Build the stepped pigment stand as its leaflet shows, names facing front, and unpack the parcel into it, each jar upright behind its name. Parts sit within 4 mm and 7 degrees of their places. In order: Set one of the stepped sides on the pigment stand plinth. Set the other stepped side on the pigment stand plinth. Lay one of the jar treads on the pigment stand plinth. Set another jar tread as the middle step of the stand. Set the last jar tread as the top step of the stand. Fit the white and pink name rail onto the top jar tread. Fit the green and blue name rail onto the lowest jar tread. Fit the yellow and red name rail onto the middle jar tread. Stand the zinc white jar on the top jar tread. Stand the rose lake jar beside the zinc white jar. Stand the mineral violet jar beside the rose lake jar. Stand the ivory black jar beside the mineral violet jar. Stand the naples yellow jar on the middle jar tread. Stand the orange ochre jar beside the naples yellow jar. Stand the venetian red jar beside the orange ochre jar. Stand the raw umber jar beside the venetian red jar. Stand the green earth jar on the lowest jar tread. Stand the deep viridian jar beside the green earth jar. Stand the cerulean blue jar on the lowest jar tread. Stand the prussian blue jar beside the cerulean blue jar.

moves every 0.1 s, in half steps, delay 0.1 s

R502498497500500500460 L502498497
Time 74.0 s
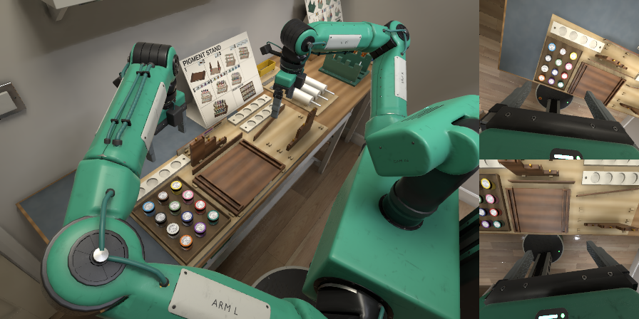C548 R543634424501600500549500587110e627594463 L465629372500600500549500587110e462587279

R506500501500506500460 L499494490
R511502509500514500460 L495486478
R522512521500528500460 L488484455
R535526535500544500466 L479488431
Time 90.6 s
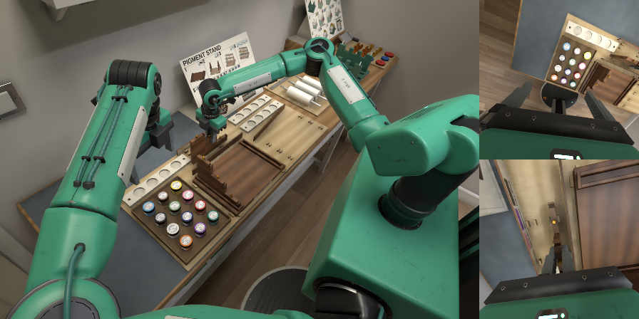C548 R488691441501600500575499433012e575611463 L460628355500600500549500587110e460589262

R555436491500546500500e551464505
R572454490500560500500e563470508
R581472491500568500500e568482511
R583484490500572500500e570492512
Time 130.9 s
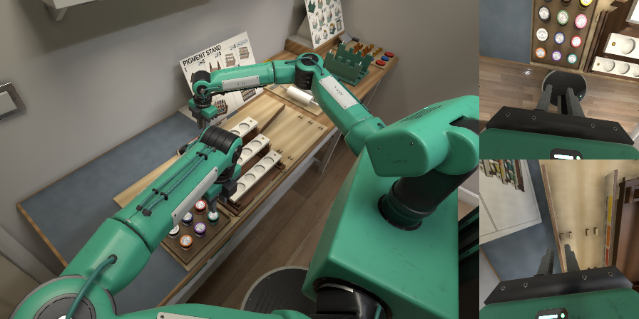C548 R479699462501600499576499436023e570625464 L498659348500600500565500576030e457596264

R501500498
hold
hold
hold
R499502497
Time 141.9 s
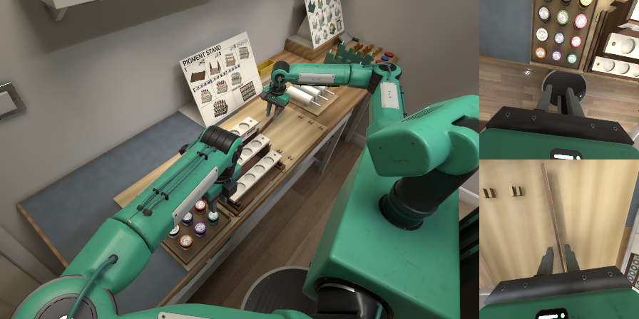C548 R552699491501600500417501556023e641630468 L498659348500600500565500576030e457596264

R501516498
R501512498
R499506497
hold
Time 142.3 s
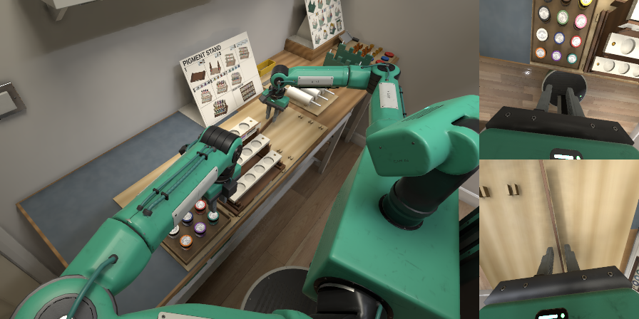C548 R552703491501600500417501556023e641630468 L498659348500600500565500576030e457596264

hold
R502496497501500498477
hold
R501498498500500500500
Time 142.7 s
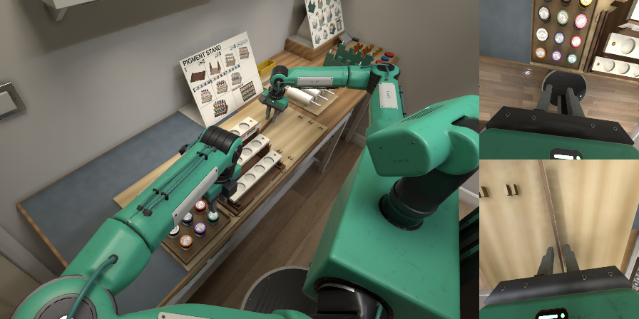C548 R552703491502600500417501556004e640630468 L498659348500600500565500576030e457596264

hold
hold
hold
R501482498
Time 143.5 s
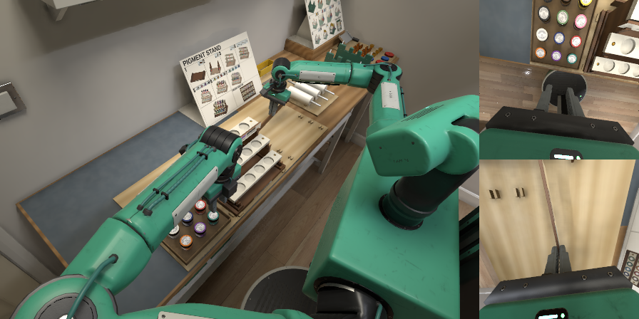C548 R552690491501600500417501556004e642629468 L498659348500600500565500576030e457596264

R502392497
R500392493500496500500e490474501
R497396486500488500500
R495408466501470498500
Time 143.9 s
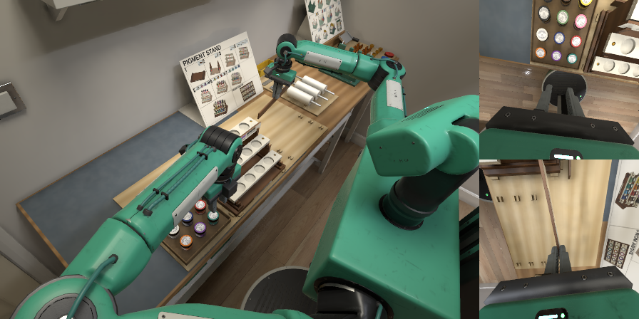C548 R552669490501600500416501554004e642626467 L498659348500600500565500576030e457596264

R490426447501454498500
R489444434500442500500
R487458426498434499500
R486470423498430499500
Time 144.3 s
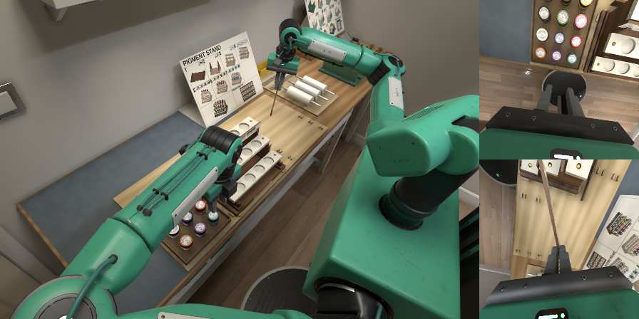C548 R549654477501600500401501512004e639621468 L498659348500600500565500576030e457596264

R486478423500428500500e483480501
R484486422500428500500e483480501
R485490421500428500500e482486503
R486496419498428499500e476488504
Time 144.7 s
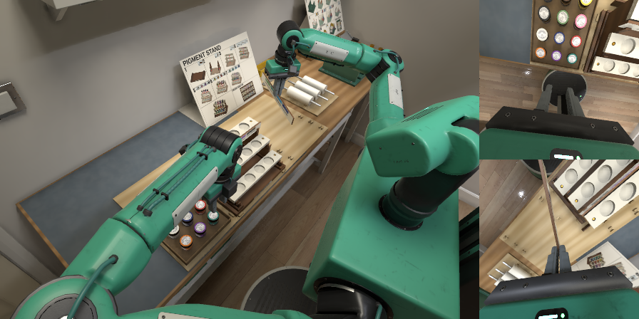C548 R546650460501600501410501457004e636618468 L498659348500600500565500576030e457596264

R485500421498428499500e476484504
R484506422500428500500e472484504
R485508421500428500500e469484505
R485510421498428499500e469482505
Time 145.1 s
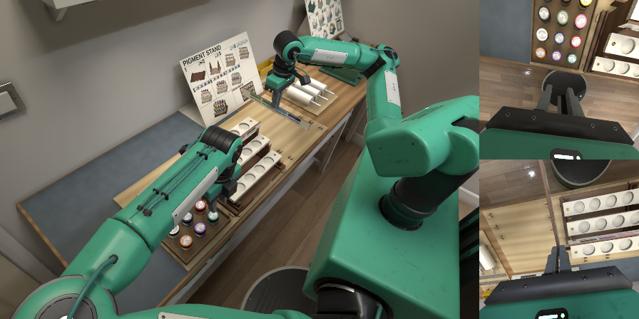C548 R543652445501600501441502420004e631615469 L498659348500600500565500576030e457596264

R484514422497428501500
R486520423499428502500
R486524423500430500500
R486526423500432500500
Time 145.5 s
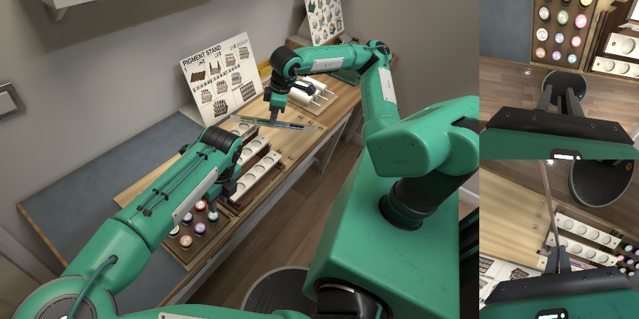C548 R540656428500600501492501400004e623612469 L498659348500600500565500576030e457596264

R485530425500432500500e445486502
R486538428500434500500e439490500
R487546429498436499500e436498501
R490554433497438501500e436506498
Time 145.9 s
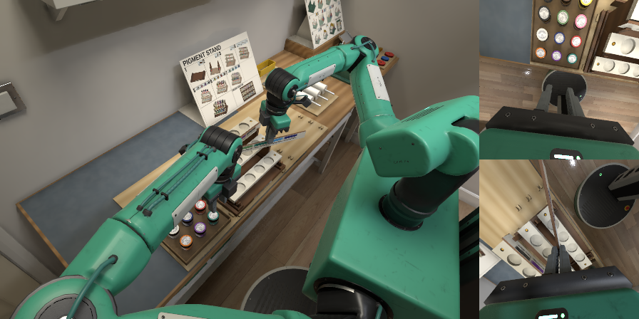C548 R537664412501600501543501410004e611609470 L498659348500600500565500576030e457596264

R490564440499446502500e437512499
R493576454500458500500
R495582469500470500500
R498570485499486502500
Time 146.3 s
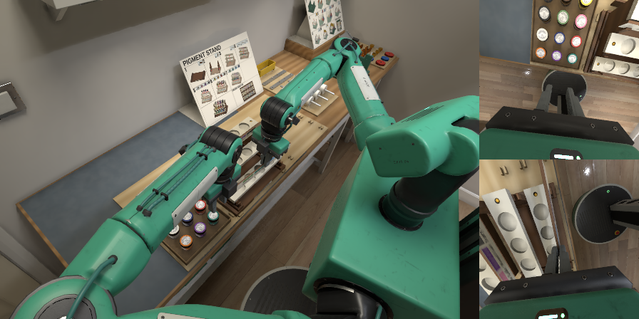C548 R534682400501600500575500434004e594614469 L498659348500600500565500576030e457596264

R501552494
R502530497500500500500
R501512498
hold
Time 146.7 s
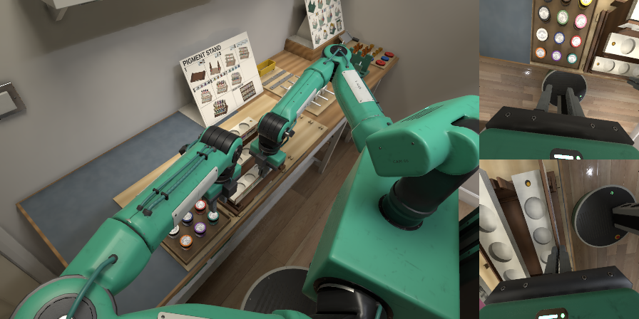C548 R534690399501600500576500435004e592618470 L498659348500600500565500576030e457596264

R501500498
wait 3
R501500498
R501504498
R500506500
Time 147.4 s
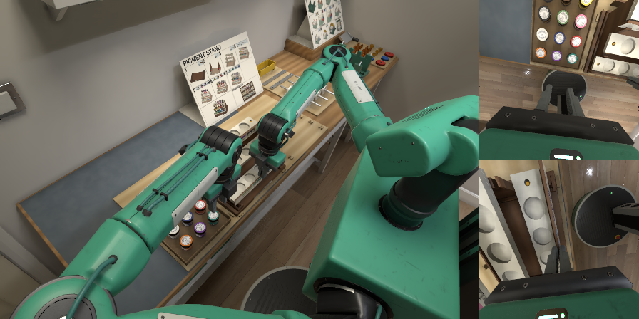C548 R534691399501600500576500435004e592619470 L498659348500600500565500576030e457596264

R499504502
R501502498
hold
R503500495
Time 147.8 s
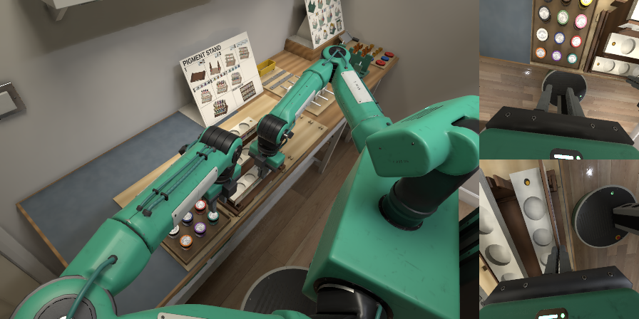C548 R534692400501600500576499435004e592619470 L498659348500600500565500576030e457596264

Re498494499
R504500498
R501500498
R501504498
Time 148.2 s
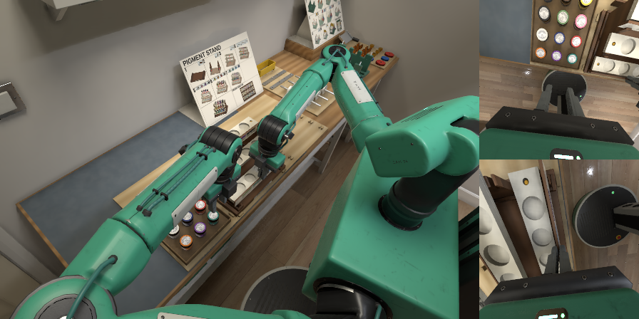C548 R534692399500600500576500435004e592619470 L498659348500600500565500576030e457596264

R501506498
hold
hold
hold
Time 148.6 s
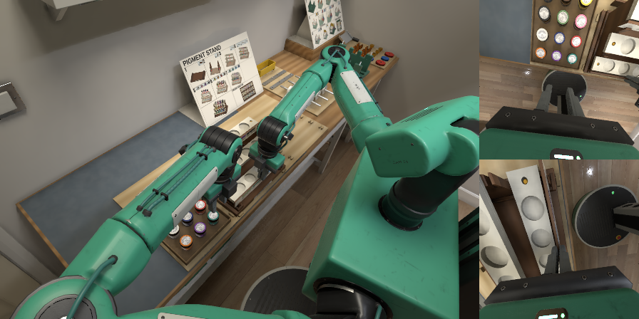C548 R534693399501600500576500435004e592619470 L498659348500600500565500576030e457596264

R501500498
R501504498
R501504498
R501502498500500500510
hold
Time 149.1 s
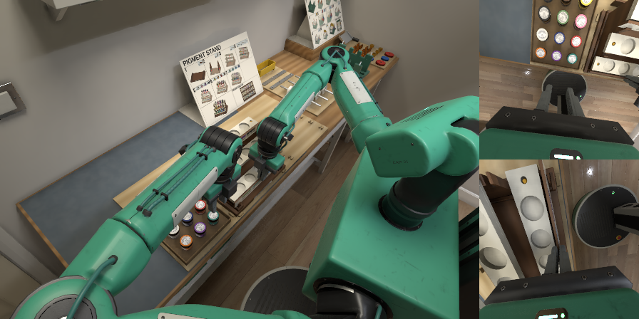C548 R534694399501600500576500435004e591620470 L498659348500600500565500576030e457596264

hold
hold
hold
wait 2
R500486500500502500500
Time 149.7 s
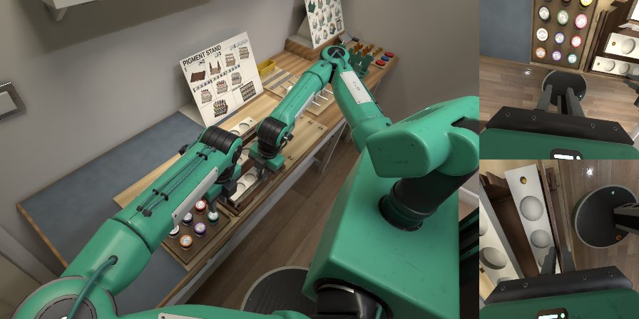C548 R534694399501600500576499435014e591620470 L498659348500600500565500576030e457596264

R498468503501508503500
R489448510502526504500
R482436517503542502509
R476438523505554503500e506464494
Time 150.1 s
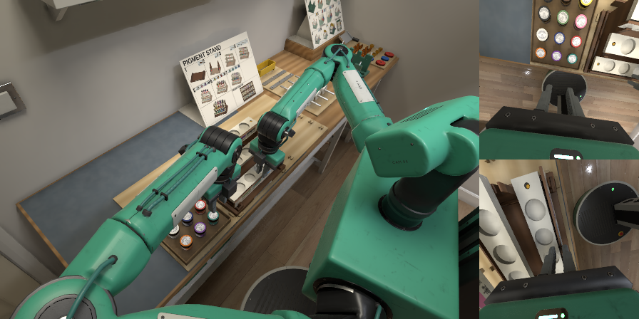C548 R533686401499600501566501425014e594615470 L498659348500600500565500576030e457596264

R473446528507562504500e503468495
R472452530508566502500e494474494
R472458530506566501500e491472492
R471462532506566501500e487474490
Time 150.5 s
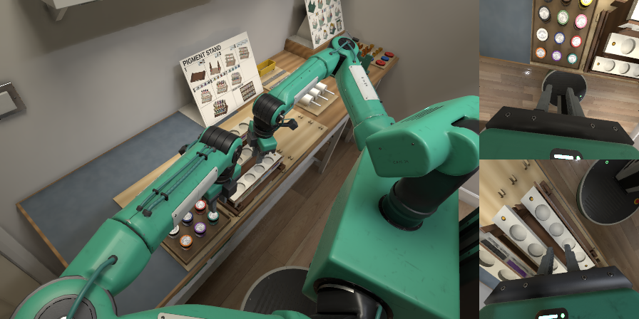C548 R526674408499600507524507403023e594608468 L498659348500600500565500576030e457596264

R473464533509568501500e484472488
R472466530510570499500
R472468530508570498500
R473472533507570497500
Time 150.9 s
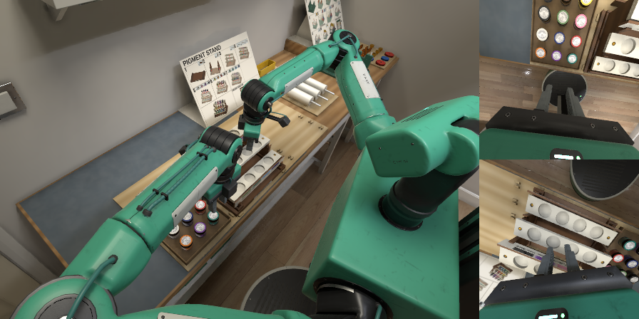C548 R521668414503599512478512403023e591604466 L498659348500600500565500576030e457596264

R474474531507570497500
R474476531507570497500e476476485
R475478529508572495500
R473482528506572494500
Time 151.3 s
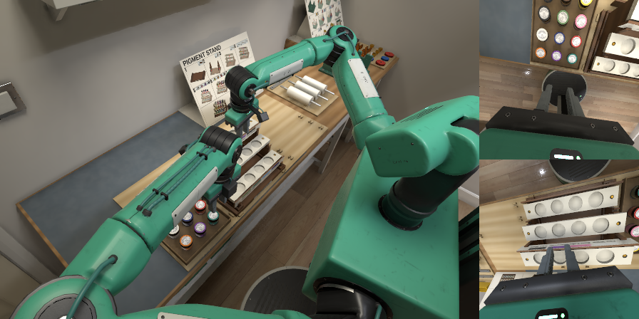C548 R514662423514598512427518434023e586598463 L498659348500600500565500576030e457596264

R473486528504570493500
R473488528504572493500
R473492528502572492500
R472498527501572494500
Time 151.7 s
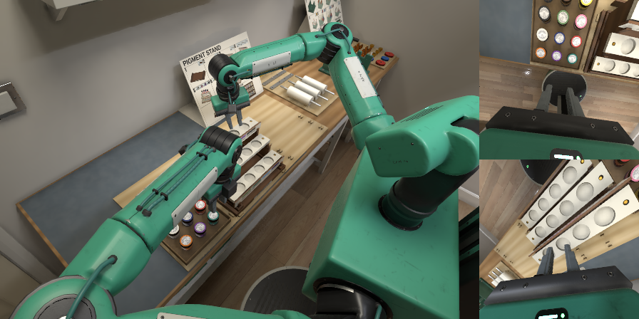C548 R508659428523597506406524476023e581597461 L498659348500600500565500576030e457596264

R470502526501572494500e475500492
R471510524500570493500e476504493
R472522523497568493500e479512496
R475542522498562496500
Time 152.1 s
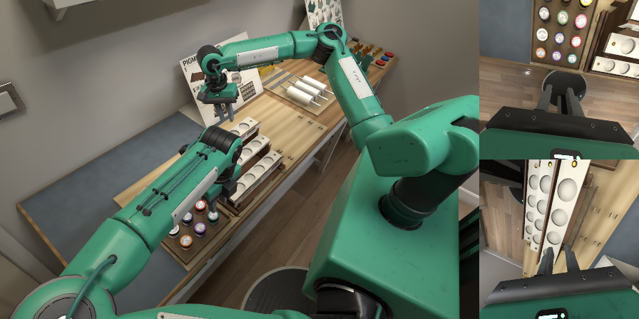C548 R501661435529595490411531534023e576598459 L498659348500600500565500576030e457596264

R477558519498552496500
R487578511499532497500
R495594504500514500500
R501600498
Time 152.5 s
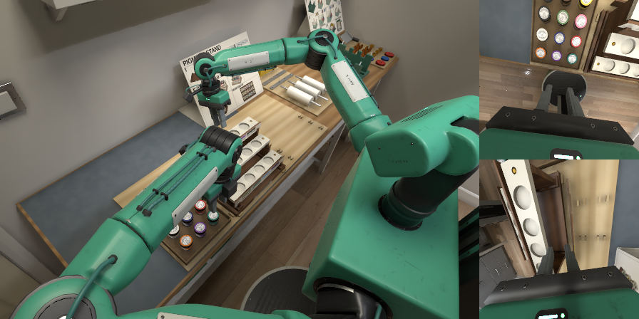C548 R496676439527594479428534561023e573606461 L498659348500600500565500576030e457596264

R501594498
R501576498
R501554498
R502528497
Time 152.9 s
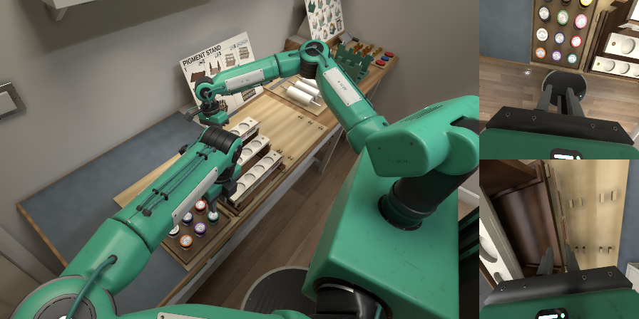C548 R496695439526594479429534561023e570614462 L498659348500600500565500576030e457596264

R502510497
R501502498
R501502498
hold
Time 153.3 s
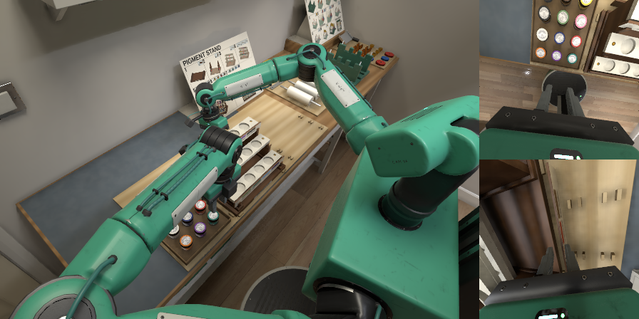C548 R496698439526594479428533561023e570615462 L498659348500600500565500576030e457596264

R501498498
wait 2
R501504498
R500512500
R500518500
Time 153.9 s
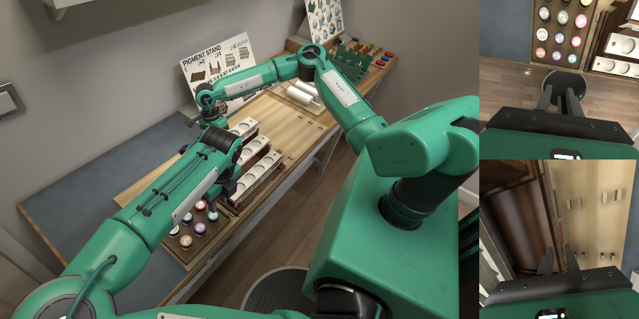C548 R496699439526594479428533561023e570616462 L498659348500600500565500576030e457596264

R501518498
R501514498
R501506498
hold
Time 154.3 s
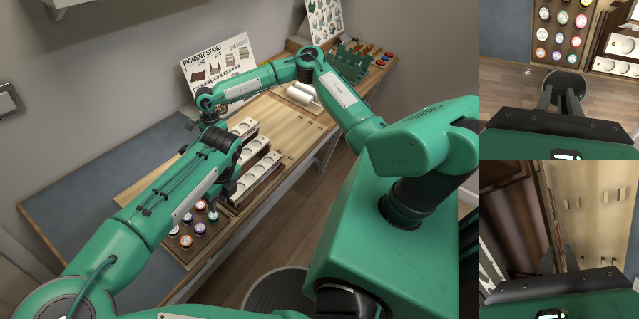C548 R496703439526594479428533561023e569618462 L498659348500600500565500576030e457596264

R501498498500500500477
hold
hold
hold
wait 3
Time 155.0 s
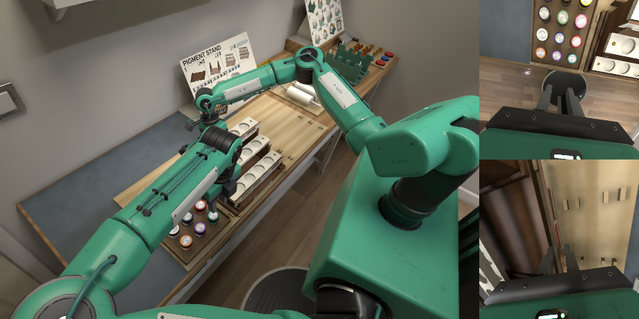C548 R496703439526594479428534561005e569618462 L498659348500600500565500576030e457596264

hold
hold
hold
R501482498
R501460498
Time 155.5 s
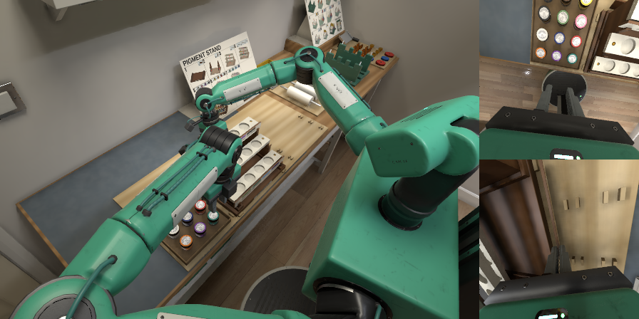C548 R496703439526594479428534561004e569617462 L498659348500600500565500576030e457596264

R504430498e509466496
R504406498e513454494
R501392498
R501390498
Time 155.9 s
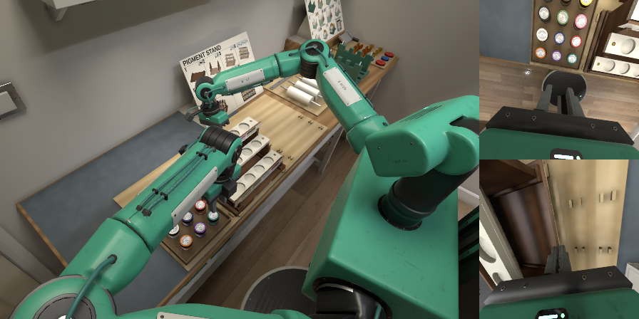C548 R496686439526594479428533561004e573608461 L498659348500600500565500576030e457596264

R502392497500494500500
R506396494500486500500
R512408488502470501500
R517424484502454504500
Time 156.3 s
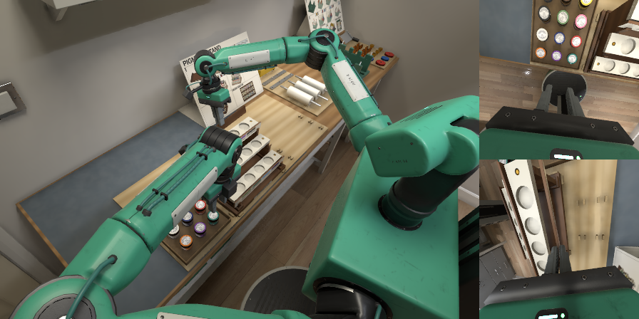C548 R497663438527594481423533555004e575599459 L498659348500600500565500576030e457596264

R520440482504440505500
R523454481503434507500e505476491
R522464479501430506500e510480495
R522470479500430507500e510490499
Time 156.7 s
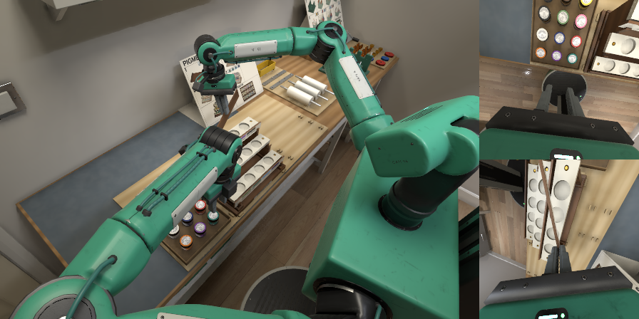C548 R501651435528596496405528515004e578594458 L498659348500600500565500576030e457596264

R521478478500428507500e515494502
R521482478498428508500
R522488476496428507500
R520492475496426507500
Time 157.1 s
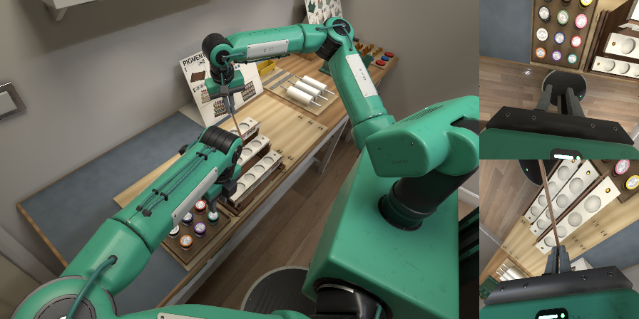C548 R505647430520598508410522462004e582594460 L498659348500600500565500576030e457596264

R520496475496426507500
R520498475494428506500
R521502473493428503500e522512511
R519506472493426503500e520512510
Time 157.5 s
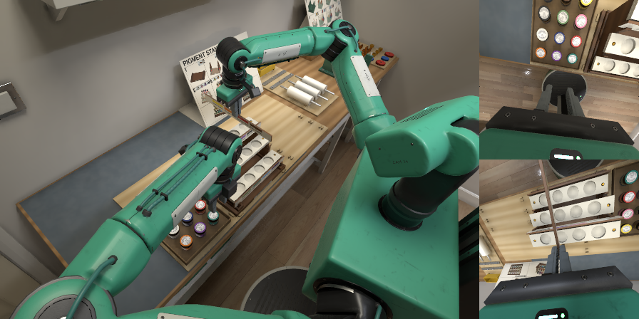C548 R510647425509599513444516419004e588596462 L498659348500600500565500576030e457596264

R519508472493426503500e519520514
R522514471492428502500e518522513
R522518471490428501500
R522522471491428499500
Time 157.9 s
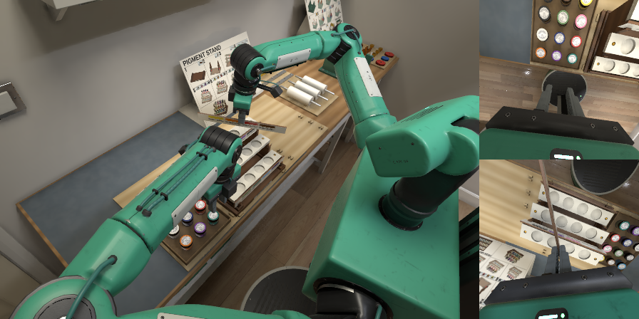C548 R514649419501600510496510401004e592601465 L498659348500600500565500576030e457596264

R519528472492430498500
R522536471492430498500
R521544473495434497500
R520554475495440497500e499532509
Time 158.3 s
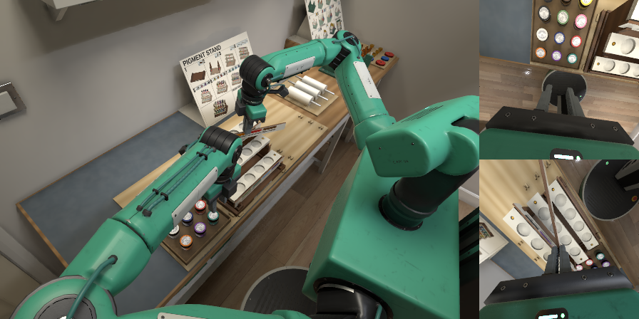C548 R519657414499600503549503413004e594608468 L498659348500600500565500576030e457596264

R517570480495450497500e499534509
R514578485497464498500e496536507
R508570491498480499500e494532506
R503552495
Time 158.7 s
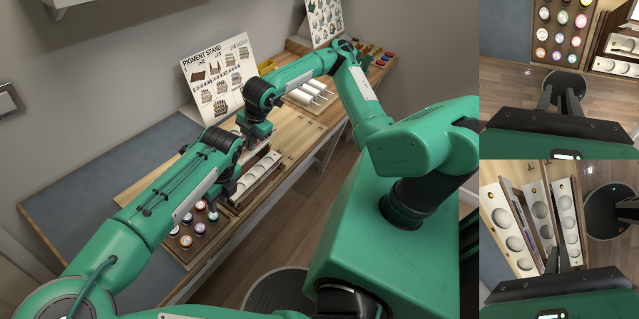C548 R522673410500600500575500434004e593615469 L498659348500600500565500576030e457596264

R502530497
R501512498
R501502498
R501500498
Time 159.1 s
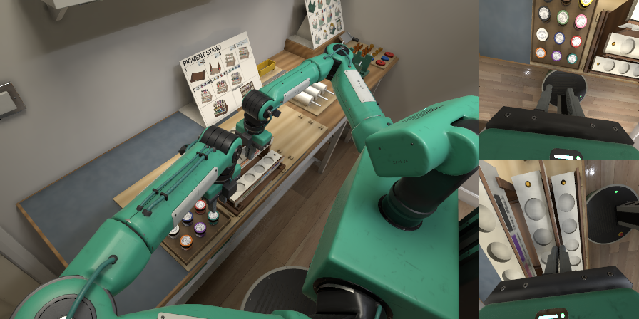C548 R522679410500600500576500435004e593617470 L498659348500600500565500576030e457596264

hold
hold
R501492498
R500488496
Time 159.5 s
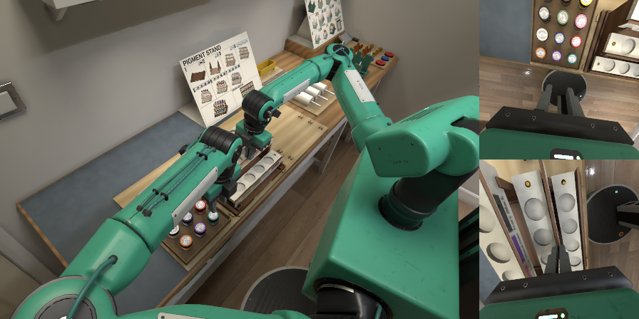C548 R522678410500600500576499434004e593617470 L498659348500600500565500576030e457596264

R500490496
hold
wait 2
R501502498
R501506498
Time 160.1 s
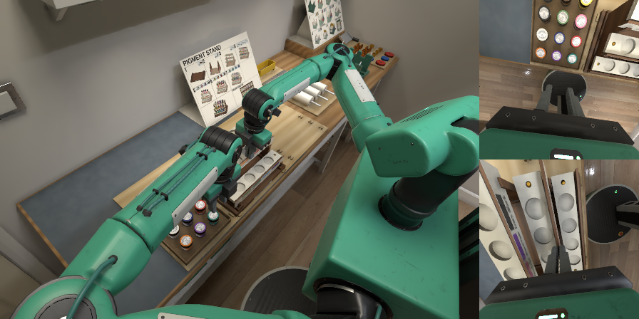C548 R522677409500600500575499434004e593617470 L498659348500600500565500576030e457596264

R500506500
R500504500
R501502498
R502502497
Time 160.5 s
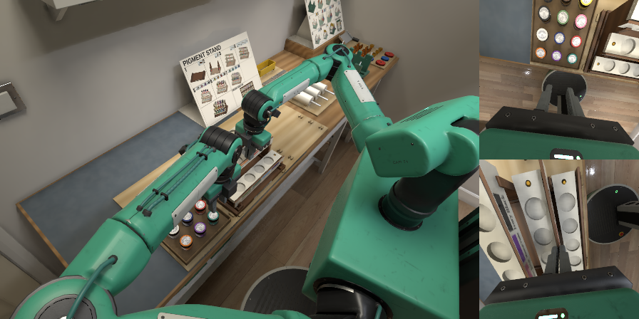C548 R522679410500600499576499435004e593618470 L498659348500600500565500576030e457596264

R505500496
hold
R502500497
R501500498
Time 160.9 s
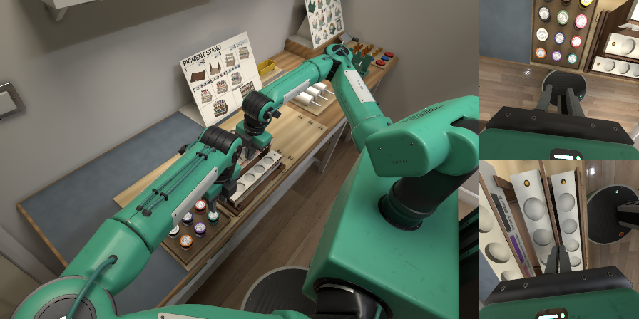C548 R522679409500600500576500435004e593618470 L498659348500600500565500576030e457596264

R500502500
R500504500
hold
R499500497
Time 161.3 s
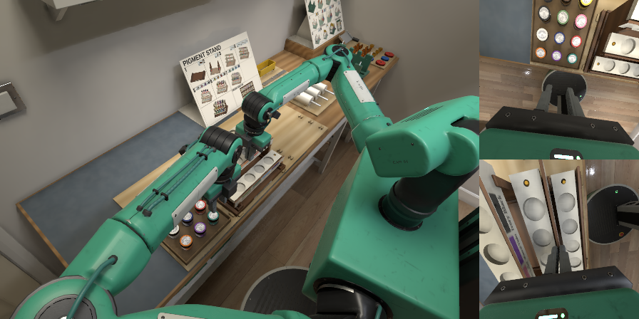C548 R522680410500600499576499435004e593618470 L498659348500600500565500576030e457596264

hold
R501498498
hold
R501500498
R501504498
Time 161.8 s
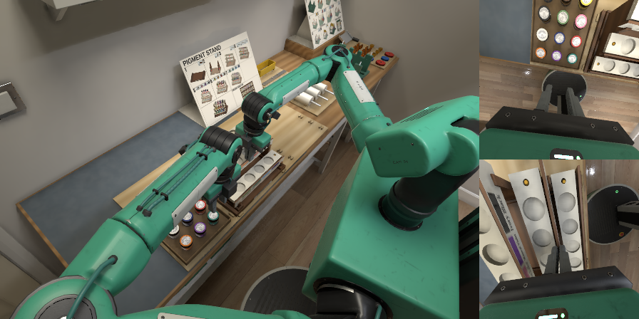C548 R522681410500600500576499435004e593619470 L498659348500600500565500576030e457596264

R501504498
R501502498500500500510
hold
hold
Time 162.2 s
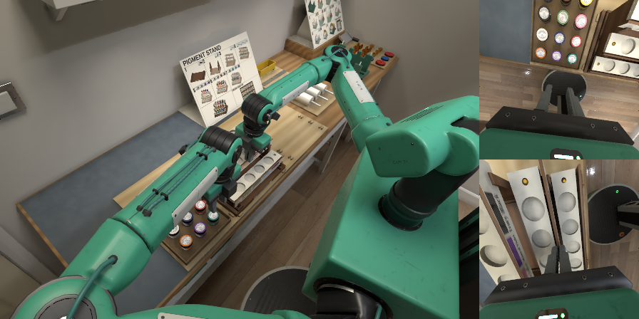C548 R522682410500600499576499435004e593619470 L498659348500600500565500576030e457596264

hold
hold
hold
hold
hold
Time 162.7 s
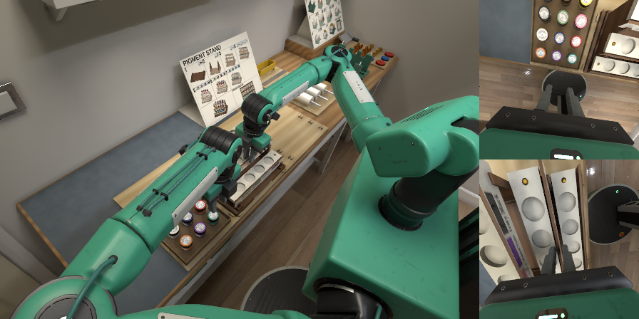C548 R522682410500600499576499435014e593619470 L498659348500600500565500576030e457596264

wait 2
R506488506 L492504498500504500522
R513476517 L481512500500510500500
R525464539 L464530501500520500500
R537458562e576494507 L449548504500528500500
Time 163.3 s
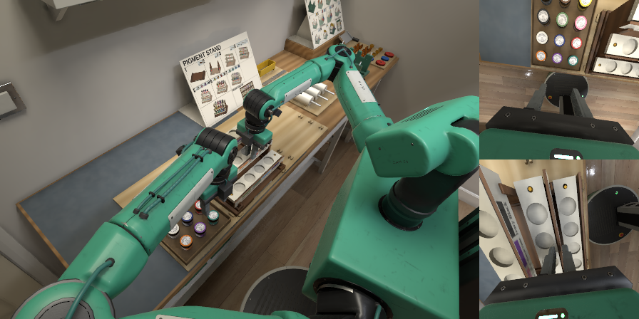C548 R525677414500600499576499435014e599619471 L493663348500600500572500570052e456600263

R546460575 L439562505500532500500
R548462579 L434568504500534500500
R549464581 L434570504500534500500
R549466581 L435570502502534501500e490546494
